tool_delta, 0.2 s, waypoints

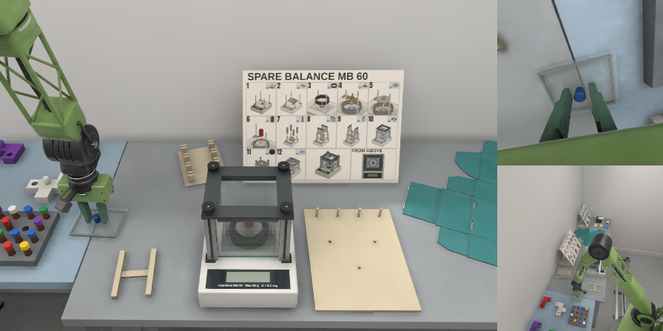R -385 804 761, 0 100 0, -100 0 8, 30. Base. Camera 814, -1 64 77, 100 1 0

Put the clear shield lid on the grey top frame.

R500500500500499500479 B500500500
